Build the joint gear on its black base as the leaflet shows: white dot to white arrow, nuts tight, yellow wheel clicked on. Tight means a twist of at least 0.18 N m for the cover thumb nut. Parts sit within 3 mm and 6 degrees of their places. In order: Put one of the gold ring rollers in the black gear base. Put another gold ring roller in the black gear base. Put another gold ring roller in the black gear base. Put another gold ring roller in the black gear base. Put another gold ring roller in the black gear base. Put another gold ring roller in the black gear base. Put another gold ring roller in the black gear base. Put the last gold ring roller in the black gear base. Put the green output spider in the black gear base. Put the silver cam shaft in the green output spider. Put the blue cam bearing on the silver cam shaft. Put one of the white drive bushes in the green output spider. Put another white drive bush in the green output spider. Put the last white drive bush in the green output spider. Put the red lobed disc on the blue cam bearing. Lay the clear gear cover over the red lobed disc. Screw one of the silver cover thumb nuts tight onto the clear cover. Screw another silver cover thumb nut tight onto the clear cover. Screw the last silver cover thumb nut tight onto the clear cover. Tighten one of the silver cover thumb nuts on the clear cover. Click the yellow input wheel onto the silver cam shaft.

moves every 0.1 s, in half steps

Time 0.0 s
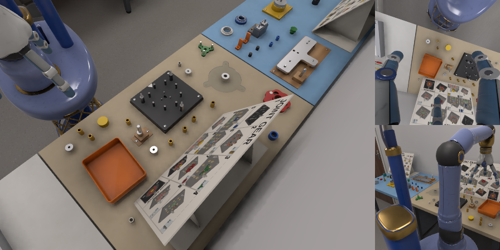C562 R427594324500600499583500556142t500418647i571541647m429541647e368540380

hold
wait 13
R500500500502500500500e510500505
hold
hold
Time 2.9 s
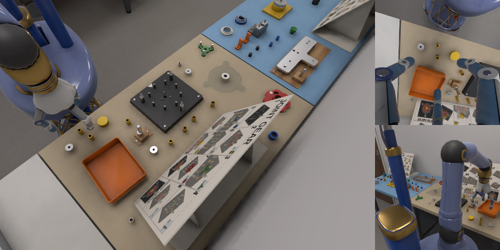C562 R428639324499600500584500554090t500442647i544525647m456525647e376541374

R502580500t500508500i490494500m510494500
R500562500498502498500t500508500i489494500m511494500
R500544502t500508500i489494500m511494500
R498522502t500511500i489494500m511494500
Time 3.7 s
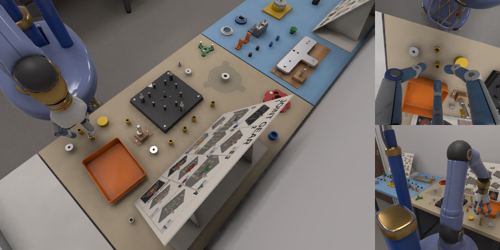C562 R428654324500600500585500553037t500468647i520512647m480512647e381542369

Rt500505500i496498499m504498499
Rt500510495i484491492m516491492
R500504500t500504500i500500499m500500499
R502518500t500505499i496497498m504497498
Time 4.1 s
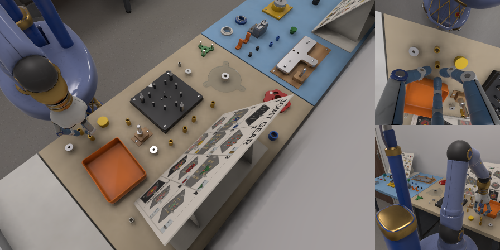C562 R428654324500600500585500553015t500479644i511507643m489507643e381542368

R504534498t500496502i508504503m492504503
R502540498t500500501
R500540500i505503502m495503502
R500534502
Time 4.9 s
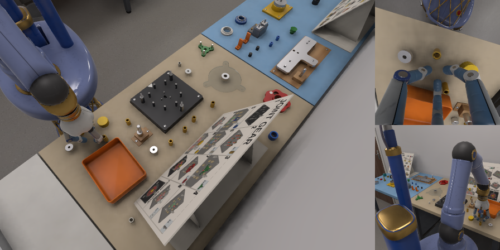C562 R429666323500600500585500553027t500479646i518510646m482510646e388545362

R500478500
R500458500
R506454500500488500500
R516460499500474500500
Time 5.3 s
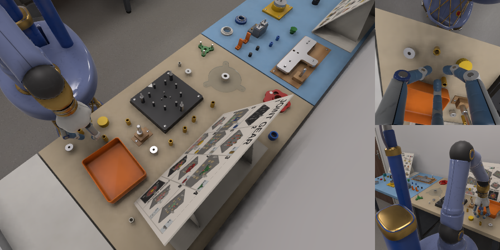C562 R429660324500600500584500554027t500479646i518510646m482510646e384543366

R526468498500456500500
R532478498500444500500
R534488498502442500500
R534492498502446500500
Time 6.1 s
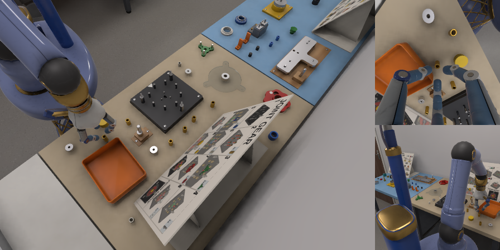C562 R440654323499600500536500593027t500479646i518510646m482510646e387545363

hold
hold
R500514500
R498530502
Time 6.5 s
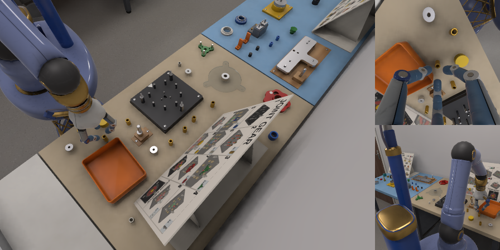C562 R440655323500600500536500593027t500479646i518510646m482510646e388545363

R498538502
R498538500
R500534500
R500528500
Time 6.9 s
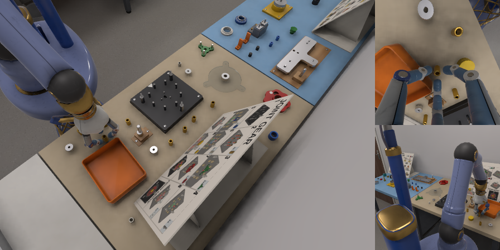C562 R440663323500600500536500593027t500479646i518510646m482510646e391547359

hold
R498504500
hold
hold
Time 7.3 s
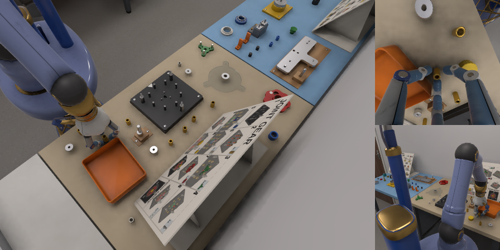C562 R440666323500600500536500593027t500479646i518510646m482510646e392547359

Rt500503500i498499500m502499500
Rt500505500i494496500m506496500
Ri495497500m505497500
Rt500505500
Rt500505500i496498500m504498500
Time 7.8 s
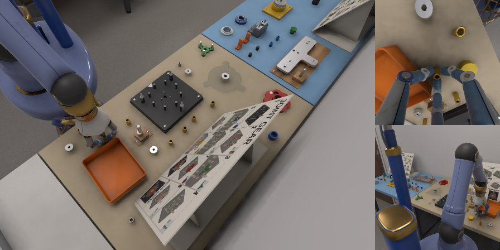C562 R440665323500600500536500593016t500483646i514508646m486508646e392547359

Rt500501499i498499499m502499499
Rt500504498i494497497m506497497
Rt500505497i493496496m507496496
hold
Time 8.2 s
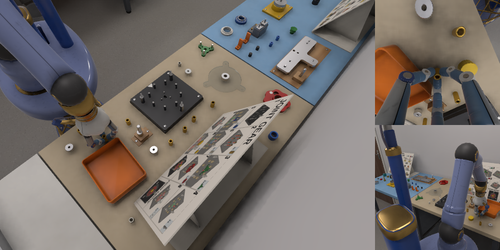C562 R440665323500600500536500593011t500486646i512506645m488507646e392547359

hold
R506482506500498500500
R513462513500496500500
R526452532500492500500
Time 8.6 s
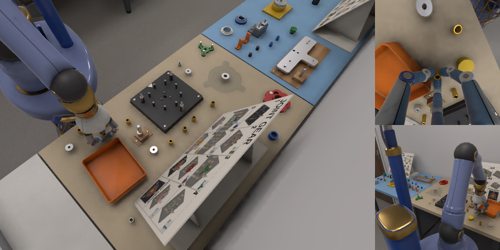C562 R441662324500600500535500594011t500487646i511506645m488507646e390546361

R542452551500488500500
R555454564502484500500
R559456570502480500500t500505498i493496497m507495497
R559460572502478500500t500506498i492495496m508495496
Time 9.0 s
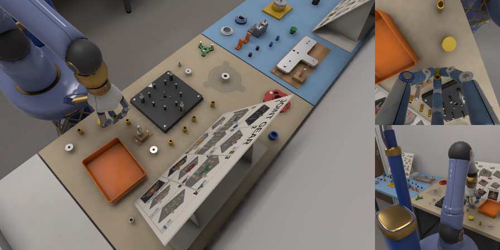C562 R450653335500600500526500596011t500487646i511506645m488507646e390545366

R561464574502478500500t500506497m509495495
R564470576502480500500
R564476576502480500500
R559488572502482500500
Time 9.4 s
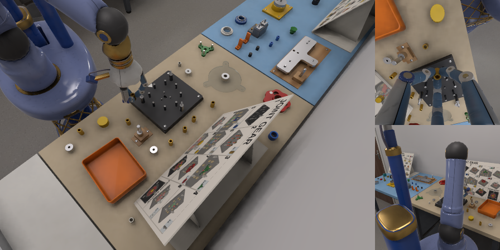C562 R465645353500600500509500600010t500487646i511506646m489506645e394546369

R553500562502486500500
R537516543500490498500
R520526525500494498500
R507522512
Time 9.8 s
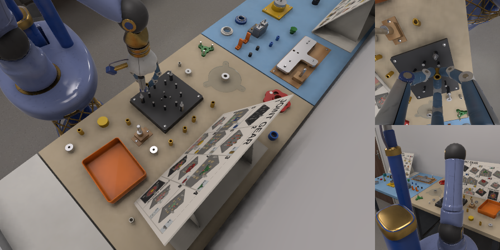C562 R473648363500600500501500600010t500487646i511506646m489506645e401548369

R502512502
Rm508494496
hold
R500500500
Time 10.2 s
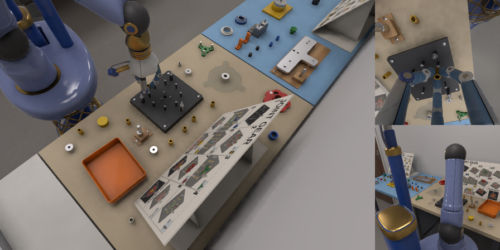C562 R473649364500600501501499600010t500486646i511506646m489506646e402549369

hold
R500502500500498500500
R498512502
R496524504498500498500
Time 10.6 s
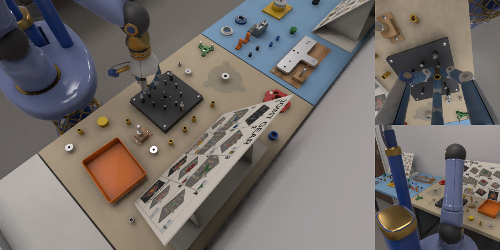C562 R473650364500600501500499600010t500486646i511506646m489506646e402549368

R498524504
R498520502
R500520500
R500524500
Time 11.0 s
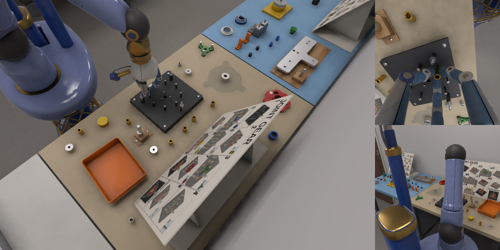C562 R473656364501600500500500600010t500486646i511506646m489506646e404550368

R500524500
R498522498
R498512498
R500504500
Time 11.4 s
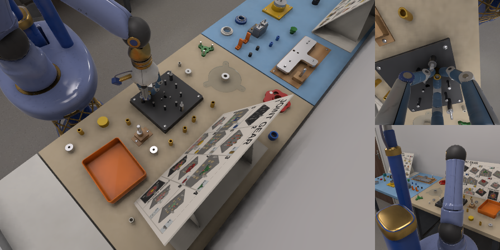C562 R473660364501600500500500600010t500486646i511506645m488506646e406551367

hold
hold
Rt500505498i494496497m506496496
Rt500502499i498499499m502499499
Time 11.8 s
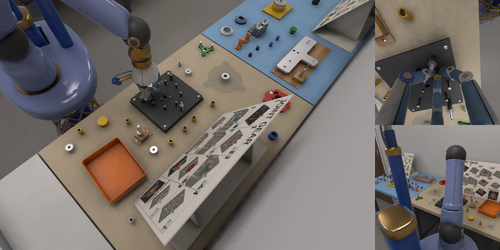C562 R473660364501600500500500600010t500486646i511506645m488506646e406551367

Rt500499500i501500500m499500500
Rt500499500i501501500m499501500
Rt500498500i502501500m498501500
Rt500498500i502501500m498501500
Rt500496500i503502500m497502500
Rt500497500i503502500m497502500
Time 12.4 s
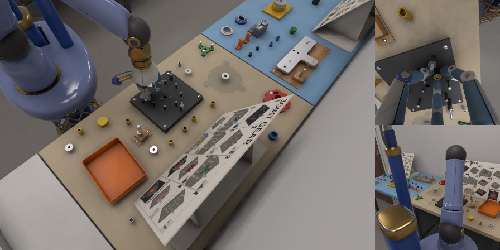C562 R473660364501600500500500600017t500483646i514507646m485508646e406551367

Ri503502500m497502500
Rt500499501i502502501
hold
Rt500499500
Rm500501501
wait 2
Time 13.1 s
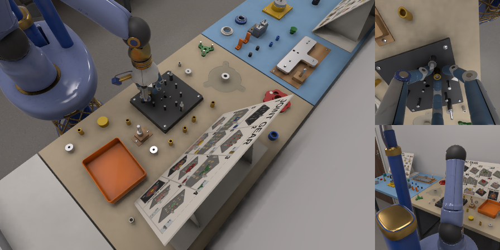C562 R473660364501600500500500600025t500480646i517510647m482510647e406551367

R500482500
R498462498
R495444492500504500500
R489436483500508502500
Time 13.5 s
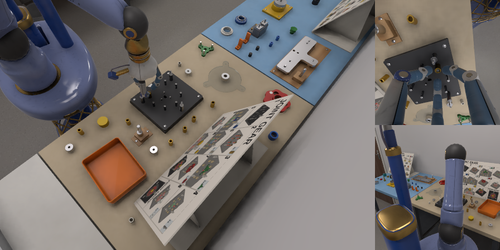C562 R472651363501600500502500600025t500480646i517510647m482510647e402549368

R475444462500512502500
R462460441500514502500
R453486427500516502500
R451510425500516502500
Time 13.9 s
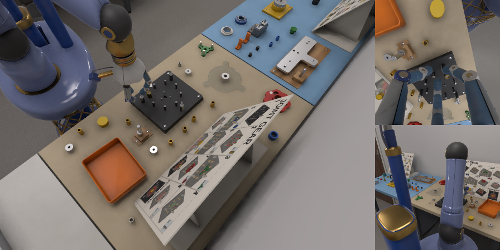C562 R464645350500600500513500599025t500480646i517510647m482510647e394546368

R453528433500514502500
R462536445500510500500
R475536462498508500500
R484530477
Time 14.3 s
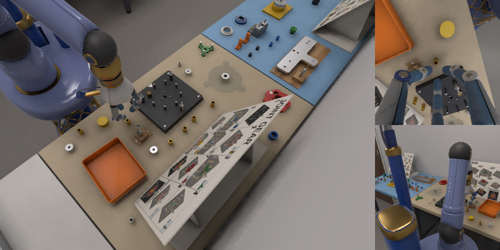C562 R457652340500600500520500598025t500480646i517510647m482510647e393546365

R493518490
R498506498500502500500
hold
hold
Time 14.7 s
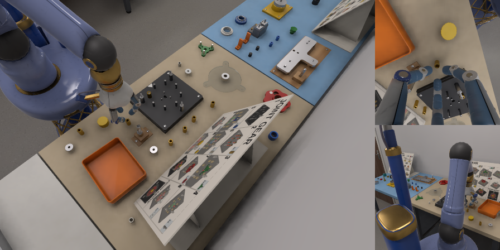C562 R457654339500600500521500598025t500480646i517510647m482510647e393546364

R500516500t500499501i501501500m499500500e510504501
R500532500e518508497
R500540500t500499500
R500538498
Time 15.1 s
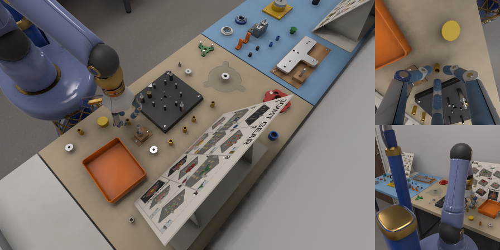C562 R457660339500600500521500598026t500479647i518511647m482510647e396548363

R500536500
R500530500
R498516500
hold
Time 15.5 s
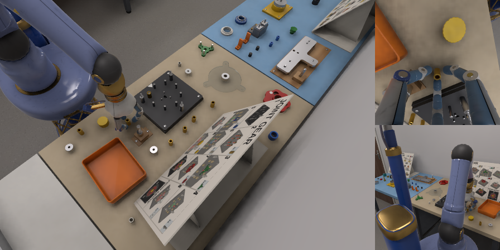C562 R457666339500600500521500598027t500478647i518511647m482510647e399550361

hold
hold
R500500500t500503500i497498500m504498500
Rt500505500i495497500m505497500
Rt500505500m506497500
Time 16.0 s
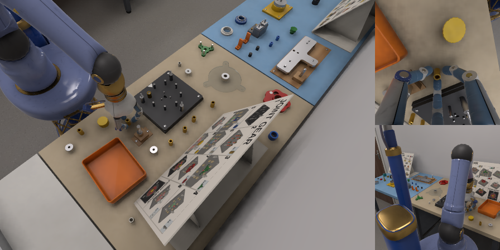C562 R456666339500600500521500598021t500481647i516509647m484509647e399550361

Rt500505500i495497500m505497499
Rt500505500i496497500
Rt500502499i497498498m504498498
Rt500505497i493496496m508496496
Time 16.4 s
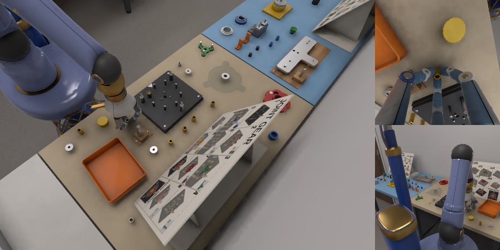C562 R456666339500600500521500598013t500486647i512507647m488507647e399550361

Rt500507496i490494494m512493494
Rm510494495
hold
hold
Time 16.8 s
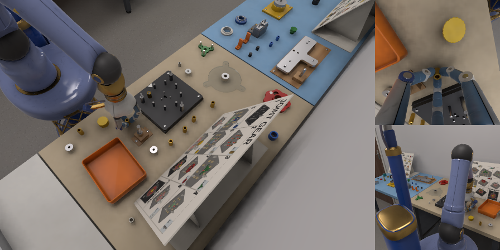C562 R456666339500600500521500598010t500486646i512506646m490506646e399550361

R506480502500502500500
R519460507500508500500i491496495
R541448515500522500500
R562448524500534500500
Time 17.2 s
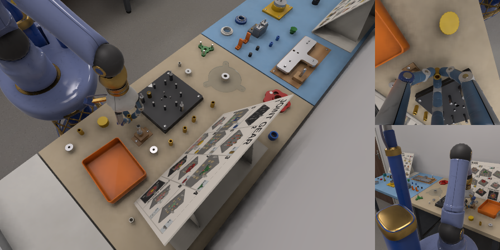C562 R461659341500600500528500596010t500486646i511506646m490506646e399549363

R580450528500544500500
R586454532500548500500
R586464532500544500500
R578476531500538498500
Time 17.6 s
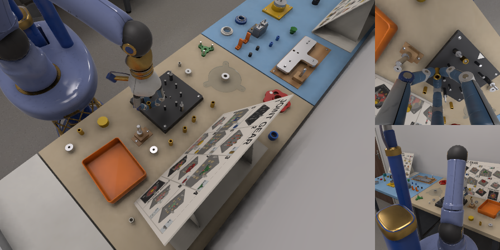C562 R476650346500600500555501584010t500486646i511506646m490506646e407552366

R562492524500528498500
R541504515500518498500
R521510507
R506510502
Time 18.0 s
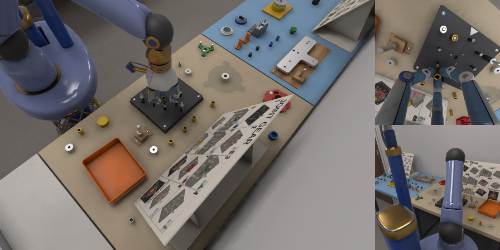C562 R488648351500600499569500572010t500486646i511506646m490506646e414556366

hold
hold
hold
R498512500498500498500
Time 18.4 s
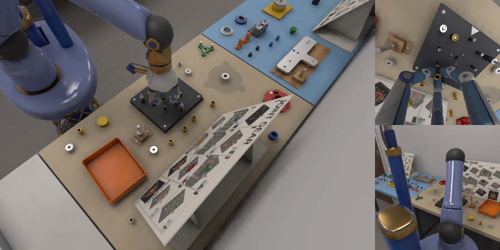C562 R488649351501600500569500572010t500486646i511506646m490506646e414556366

R498526500496500496500
R500526502
R500520500
R498520500
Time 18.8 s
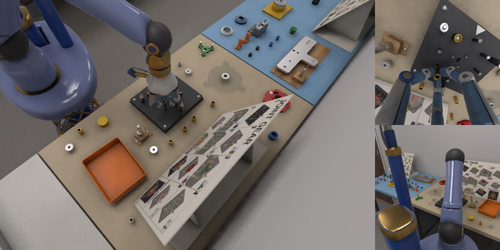C562 R488654351502600498569500572010t500486646i511506646m490506646e415557366

R498524500
R500526500
R500522500i492495496m509493494
R500512500
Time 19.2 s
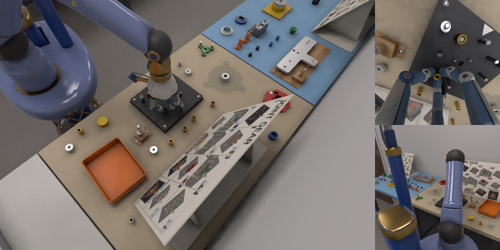C562 R488659351502600498569500572010t500486646i511506646m489506646e416558366

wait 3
Rt500504498i496498498m505497497
Rt500499500i499500500m501500500
Ri501500500m499500500
Rt500499500i501501500m499501500
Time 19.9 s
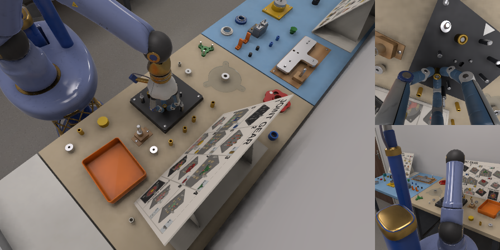C562 R488660351502600498569500572013t500484646i512507646m488506647e417558366

Rt500498500i502501500m498501500
Rt500497500i503502500m498501500
Rt500496500i503502500m497502500
Rt500498500i503502500m496503500
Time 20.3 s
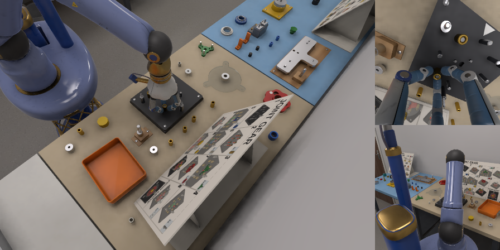C562 R488660351502600498569500572020t500481646i515509646m486508646e417558366

Rt500499500i503502500
Rt500499500
hold
Rm499501500
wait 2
R500482500
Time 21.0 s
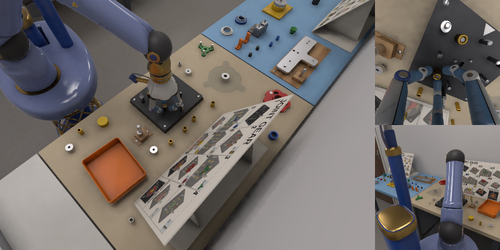C562 R488660351502600498569500572025t500480646i518510646m482510647e417558366

R502466496
R513458483500502500500
R530460468502506502500
R549472450502510502500
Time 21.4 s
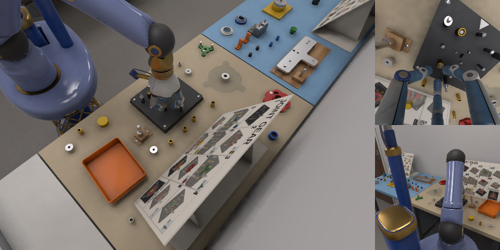C562 R490653349502600498570500571025t500480646i518510646m482510647e416559365

R558484440502510502500
R558498440502510502500
R550508448502508502500
R535518463500506500500
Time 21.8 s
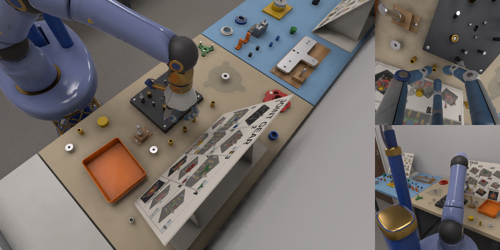C562 R502651336499600500575500566025t500480646i518510646m482510647e427570358

R522522476500504500500
R509516489
hold
hold
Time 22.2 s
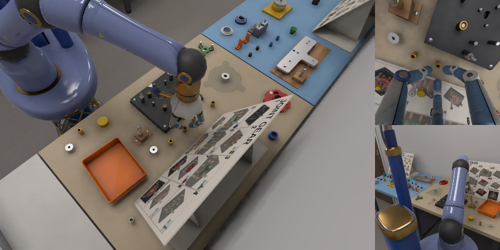C562 R505654333499600500577501564025t500480646i518510646m482510647e430575356

hold
R500514502t500499500i501501500m499500500
R500530502500500498500
R500538502
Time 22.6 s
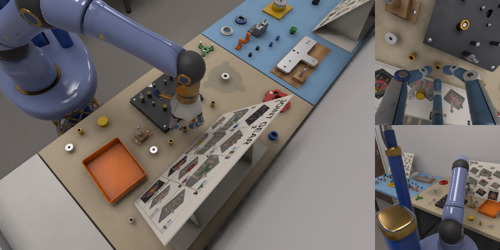C562 R505656333499600500577500564026t500479646i518511646m482510647e430575356

R498538502
R498534502
R500528500
R500516500
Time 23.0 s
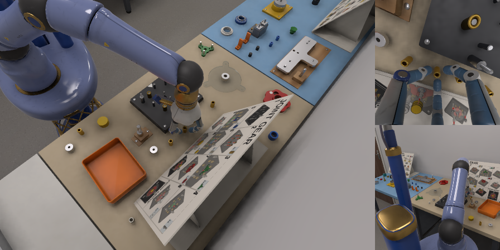C562 R505664333500600500576500564027t500479646i519511646m481510647e431577356

hold
hold
hold
R500500498t500502500i498499500m503499500
Rt500508500i493496500m504498500
